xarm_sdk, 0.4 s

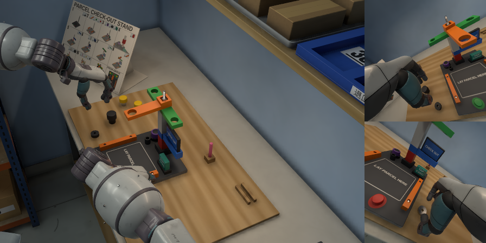R 520 86 37, 4 0 -100, 100 1 4, 28, tips 24 25 133, 24 92 135, 9 54 93. L 513 415 195, 4 1 -100, -98 -20 -4, 47, tips 21 -24 153, 30 -92 155, 6 -92 155. Base. Camera 268 -699 1057, 35 67 -65, 90 -44 3
right.set_servo_cartesian([520.5, 86.1, 37.4, 177.9, 0.1, 90.4])
right.set_gripper_position(203)
right.move_thumb(23.9, 24.6, 132.6)
right.move_index(24.5, 92.3, 134.7)
right.move_middle(8.7, 54.4, 92.7)
left.set_servo_cartesian([512.8, 414.9, 195.1, -177.5, -0.1, -78.6])
left.set_gripper_position(337)
left.move_thumb(21.2, -24.2, 153.5)
left.move_index(29.5, -92.1, 154.8)
left.move_middle(6.2, -91.6, 154.8)
base.move(0.0, 0.0, 0.0)

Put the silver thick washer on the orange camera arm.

right.set_servo_cartesian([520.8, 86.0, 37.1, 177.9, 0.1, 90.4])
right.set_gripper_position(208)
right.move_thumb(24.0, 24.4, 132.6)
right.move_index(24.0, 92.2, 134.6)
right.move_middle(8.9, 54.8, 92.5)
left.set_servo_cartesian([497.0, 432.9, 106.4, -177.4, -0.2, -96.4])
left.set_gripper_position(336)
left.move_thumb(21.9, -24.1, 153.5)
left.move_index(29.7, -91.3, 155.1)
base.move(-0.1, 0.0, 0.0)
